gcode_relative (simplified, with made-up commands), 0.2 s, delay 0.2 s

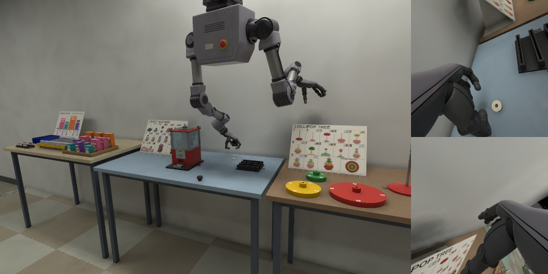R 480 -353 434, 5 -39 -92, 70 -64 31, 96, tips 15 -12 123, 26 105 124, 5 106 125, -16 106 122, -40 102 103. L 337 158 75, 1 1 -100, -68 73 0, 24, tips 16 -20 108, 23 -74 110, 5 -44 74, -11 -40 66, -27 -37 60. Base. Camera -1174 -740 524, 78 59 -20, 60 -80 -4

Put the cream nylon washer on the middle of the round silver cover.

T2 G91 G1 X0.1 Y-0.3 Z-1.1 A0.1 B-0.1 C-0.1 S24.1
